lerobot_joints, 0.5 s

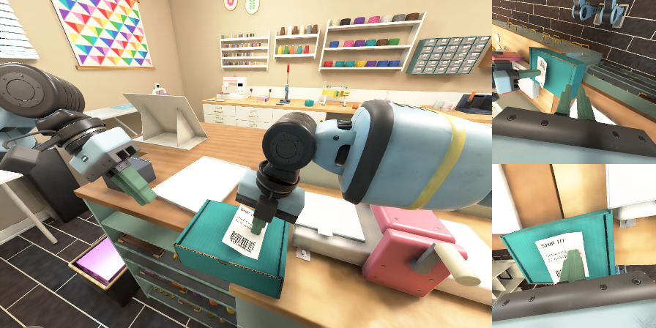R joints 140 8 -92 92 108 -78 84, 460 79 946, 0 21 -98, 1 -98 -21, 0. L joints 149 79 -88 120 128 -85 -131, 398 286 1026, 7 -52 -85, -1 85 -53, 12. Torso joints 312. Base. Head 18 30. Camera 229 28 1237, 82 27 -50, 31 -95 0
{"right_j1.pos": 140.0, "right_j2.pos": 7.9, "right_j3.pos": -91.7, "right_j4.pos": 92.1, "right_j5.pos": 107.9, "right_j6.pos": -77.8, "right_j7.pos": 83.5, "right_grip.pos": 0, "left_j1.pos": 148.6, "left_j2.pos": 79.2, "left_j3.pos": -87.8, "left_j4.pos": 120.1, "left_j5.pos": 127.8, "left_j6.pos": -85.0, "left_j7.pos": -131.4, "left_grip.pos": 11, "t1.pos": 311.5, "forward.pos": 0.0, "left.pos": 0.0, "turn_left.pos": 0.0, "pan.pos": 18.1, "tilt.pos": 30.0}

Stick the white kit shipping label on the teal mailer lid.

{"right_j1.pos": 139.9, "right_j2.pos": 7.9, "right_j3.pos": -91.8, "right_j4.pos": 92.0, "right_j5.pos": 107.9, "right_j6.pos": -77.9, "right_j7.pos": 83.5, "right_grip.pos": 0, "left_j1.pos": 148.8, "left_j2.pos": 78.7, "left_j3.pos": -87.3, "left_j4.pos": 119.3, "left_j5.pos": 127.1, "left_j6.pos": -86.8, "left_j7.pos": -131.3, "left_grip.pos": 11, "t1.pos": 310.8, "forward.pos": -0.1, "left.pos": 0.1, "turn_left.pos": 0.0, "pan.pos": 18.1, "tilt.pos": 30.0}
